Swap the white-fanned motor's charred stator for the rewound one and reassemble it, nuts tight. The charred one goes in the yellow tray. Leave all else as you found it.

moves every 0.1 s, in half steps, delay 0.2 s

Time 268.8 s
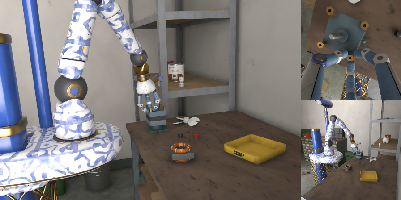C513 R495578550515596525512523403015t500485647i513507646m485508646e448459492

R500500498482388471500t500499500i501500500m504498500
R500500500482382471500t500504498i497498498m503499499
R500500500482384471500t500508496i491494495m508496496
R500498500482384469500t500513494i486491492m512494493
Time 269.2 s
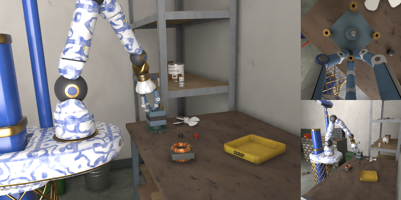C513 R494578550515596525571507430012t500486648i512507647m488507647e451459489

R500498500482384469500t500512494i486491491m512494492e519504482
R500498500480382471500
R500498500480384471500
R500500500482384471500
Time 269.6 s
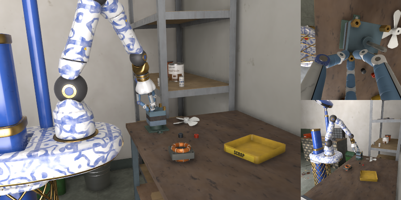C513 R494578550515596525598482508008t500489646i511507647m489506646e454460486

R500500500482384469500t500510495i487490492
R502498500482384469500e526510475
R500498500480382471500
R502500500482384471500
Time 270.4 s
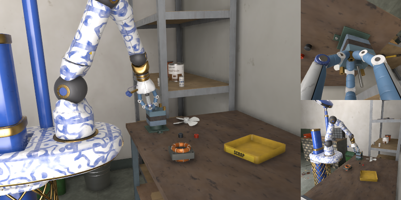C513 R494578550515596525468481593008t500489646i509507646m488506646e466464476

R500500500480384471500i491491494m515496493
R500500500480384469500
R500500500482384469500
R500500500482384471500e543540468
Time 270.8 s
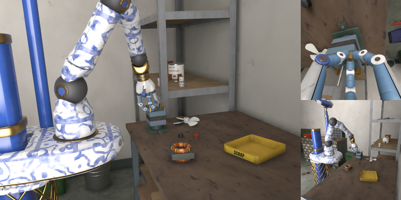C513 R494578550515596524407505536008t500488647i509506645m488506646e475470469

R500500500482384471500
R502500500484390471500
R500500500488430482500
R500500500495474493500
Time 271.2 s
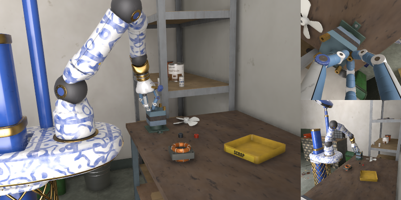C513 R494578550515596525415525454008t500487647i509505645m489506646e483478463

Rt500512494m512496494
hold
Rt500509496i492494496m508496496
Rt500503499i497498499m503499499
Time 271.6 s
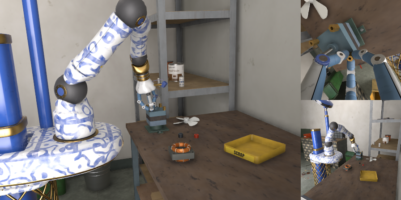C513 R494578550515596525428528436008t500487647i510505645m490506645e484479463

R500500500502502500500t500499500i501500500m500501500
Ri501501500m499501500
R500500500502510502500t500498500i502501500m499501500
R500500500506548511500t500498500i502501500m498501500
R500500500513588522500t500495499i504503500m496502500e475474517
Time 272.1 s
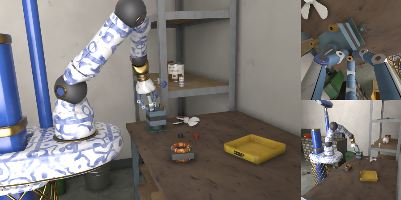C513 R494578550515596525426528439012t500485648i512506646m488507646e484479462

R500500500518608527500m494503500
R500500500518612529500t500497499
R498500500518614529500i502502501m499501501
R500498502518614529500
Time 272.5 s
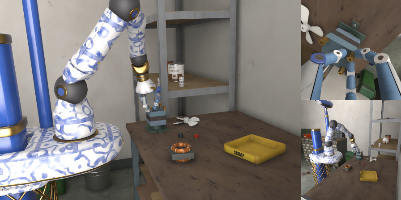C513 R494578550515596525401514506021t500481647i515508646m483510646e477472467

R500498500518614529500
R500498500518614529500e463474529
R500500500518614529500
R500500500518614529500
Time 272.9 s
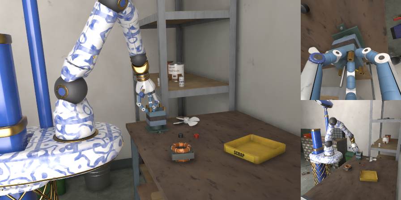C513 R494578550515596525438489578022t500480647i516509647m484510647e468466474

R500500500518612529500
R500498500518612529500
R500500500518612529500
R500500500518614529500
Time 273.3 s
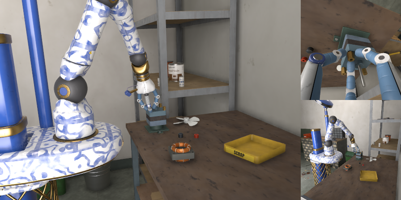C513 R494578550515596525519473594022t500480647i516509647m484510647e461462480

R500500500518614529500
R500498500518612529500
R500498500518612529500
R500500500518614529500
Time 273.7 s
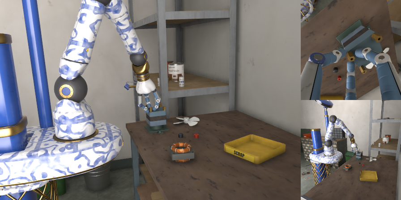C513 R494578550515596525586475544022t500480647i516509647m484510647e455460485

R500500500518614529500
R500500500518612529500
R500500498518612529500
R500500498518612529500
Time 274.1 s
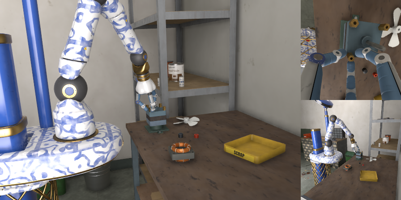C513 R494578550515596525593496463022t500480647i516509647m484510647e452459489

R500498500518614529500
R500498500516606527500
R500500500510568518500
hold
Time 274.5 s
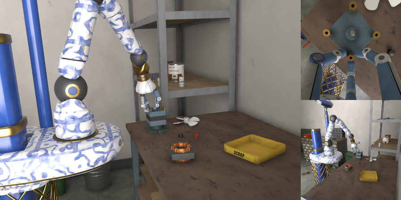C513 R495578550515596525535519408022t500480647i516509647m484510647e449458491

hold
hold
Rt500505500i495497500m504497500
R500500500500498498500
Rt500505500m504497500
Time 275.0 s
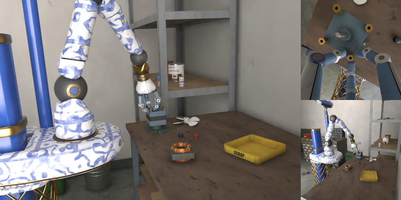C513 R495578550515596525525521405021t500481647i516509647m484509647e449458492

R500500500498490498500t500505500i495497500m505497500e505502493
R500498500492452489500t500505500i495497500m505498500
R500498500485410478500t500503500i499500500m501500500
R500500500482388471500t500504497i494496496m506497496
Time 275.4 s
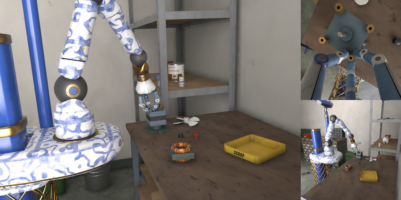C513 R494578550515596525539517410011t500487647i511507648m488506648e449459491

R500500500482384469500t500508495i489493492m512494492
R500500500482384471500t500510494i485490490m516492490
R500500500482384471500m515493492e523504483
R500498500482382471500
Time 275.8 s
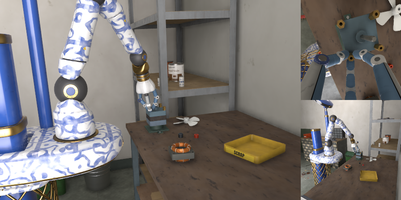C513 R494578550515596525595493468009t500488646i510507647m489506646e452459489

R500498500482382469500i487490491
R500498500482384469500m514494492
R500498500480384469500
R500500500480384471500e528510476
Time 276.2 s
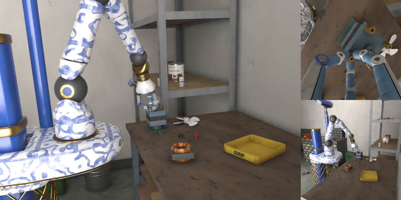C513 R494578550515596525582474551008t500489645i510507647m489506647e456460485

R500500500482384471500
R500500500482384471500t500508496m516494491
R500500500482384469500
R500500500482382469500e539518469
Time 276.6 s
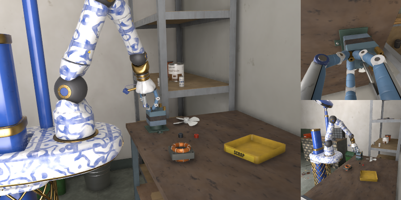C513 R494578550515596525508474596008t500489645i509507646m489506647e462462479

R500500500480384471500
R500500500480384471500i489491493
R500500500482384471500
R500500498482384471500
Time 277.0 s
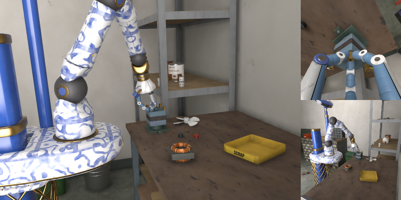C513 R494578550515596524428493569008t500488646i509506645m488506647e470466473

R500500500482384469500
R500500500482384469500i490491494e543538468
R502500500484390471500
R502500500488430482500
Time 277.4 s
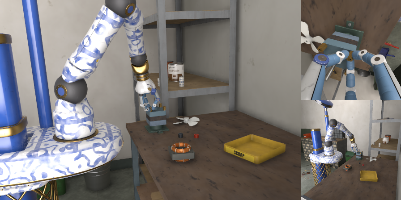C513 R494578550515596525402518491008t500487647i509505645m489505646e479474466

hold
hold
Ri491493495m513495493
Rt500508496i493494496m510496494
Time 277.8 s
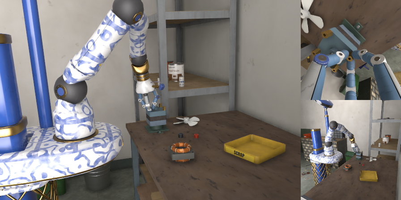C513 R494578550515596525411524461008t500487647i509505645m490505646e482477464

Rt500503499i498498499m504499498
R502500500502502500500t500499500i501500500m499500500
Rt500499500i501501500m499501500
R500500500502508502500t500498500i501501500m499501500
R500500500506544511500t500497500i502501500m498501500
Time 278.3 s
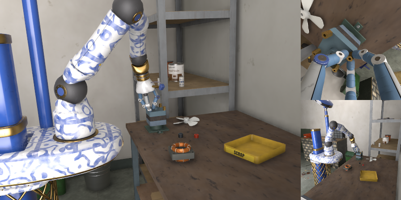C513 R494577550515596525411524462011t500485647i511506646m488506647e482477464

R500500500513584522500t500496500i503502500m497502500
R500500502516606527500m497502500
R498500502518610527500m498501500
R498500500518608527500i502501500
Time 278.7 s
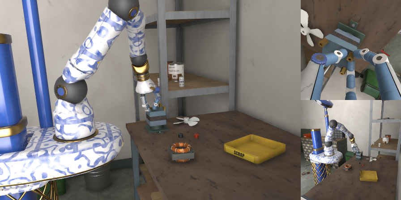C513 R494578550515596525402512513018t500482647i514507646m485508646e477472468

R500498500518608527500e464474527
R502498500516608529500i502501500m499501500
R500500500516608529500
R500500500518608527500
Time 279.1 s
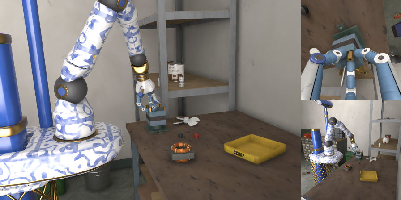C513 R494578550515596525440489579020t500481647i515508646m484509647e469466474

R500500500518610527500
R500498500518610529500i500501501
R500498500518608529500
R500500500516608527500
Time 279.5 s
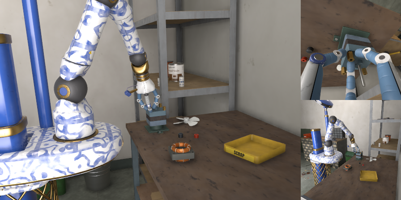C513 R494578550515596525519472594022t500481647i516509646m484510647e461462480

R500500500516608527500
R500500500518608527500
R500500498518608527500
R500498500518608529500
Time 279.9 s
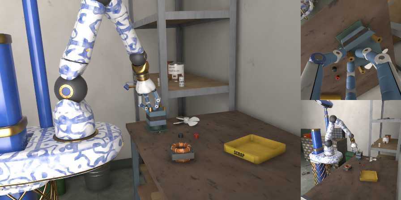C513 R494578550515596525584474547022t500481647i516510647m484510647e455460485

R500498500518608529500
R500500500518608527500
R500500500516600527500
R500500500510564518500
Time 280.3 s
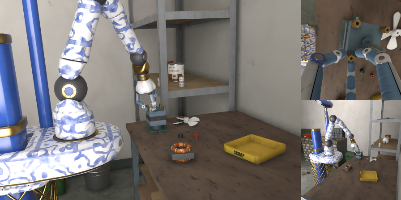C513 R494578550515596525595493470022t500481647i516510647m484510647e452459488

hold
hold
hold
Rt500506500i495497500m504497500
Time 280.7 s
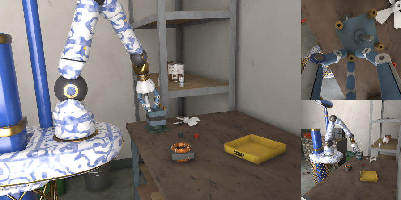C513 R494578550515596525583502444022t500481647i516510647m484510647e451459489

R500500498500498498500
Rt500506500i495497500m504497500
R500498500498492498500t500506500i495496500m505498500
R500498502492454489500t500501500i497498500m505498500e512502490
R500500500487414478500i499499499m503499500
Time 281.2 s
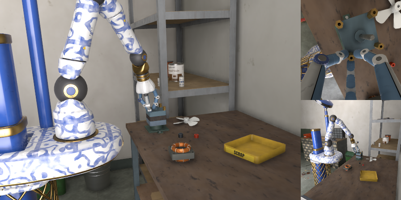C513 R494578550515596525584501445012t500486647i512508647m487507647e451459489

R502500500484396473500t500505497i493495495m506497496
R500500500482392473500t500511495i488493493m511495493
R500500502482390473500t500514493i484490490m514493491
R500500500482390471500t500512494i486491491
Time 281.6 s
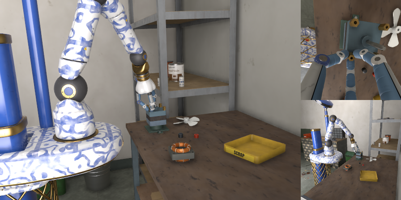C513 R494578550515596525599484503010t500487647i511507647m488506647e454459486

R500500500484390471500i486490491
R500498500484390471500e526508475
R500498500482392473500i488490492
R500500500482392473500
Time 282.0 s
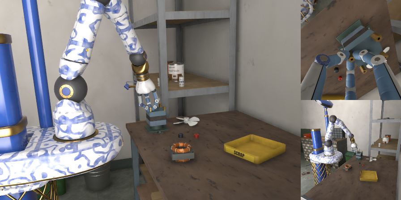C513 R494578550515596525561471574008t500489646i509507647m488506647e458461482

R500500500482390471500
R500500500484390471500m515493491e533518470
R500500500484392473500
R500498500482390473500
